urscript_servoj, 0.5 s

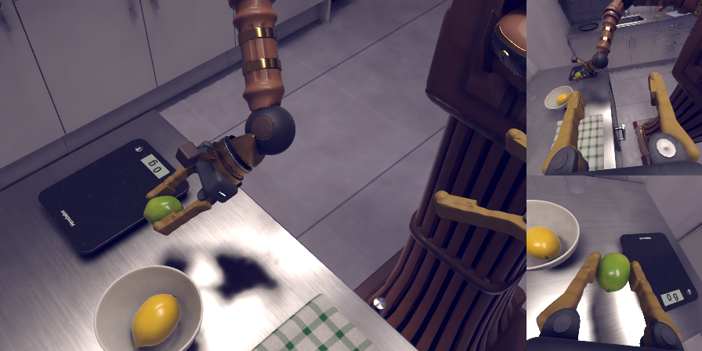R joints 101 28 47 93 33 64 120, 643 -253 94, 76 -32 -56, -39 -92 0, 42. L joints 144 33 19 107 41 -57 65, 439 98 328, -7 -95 -32, -99 3 13, 100. Torso joints 501. Camera 856 233 764, -42 -50 -76, -75 66 -1
servoj([1.7687, 0.4938, 0.8217, 1.6293, 0.5781, 1.1115, 2.0881]) # right
rq_move(147) # right
servoj([2.5073, 0.5784, 0.3295, 1.8651, 0.7153, -0.9987, 1.1347]) # left
rq_move(0) # left
set_torso([0.501])

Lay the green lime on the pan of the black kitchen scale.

servoj([1.7546, 0.6783, 0.7631, 1.4697, 0.4784, 0.8445, 2.0023]) # right
rq_move(150) # right
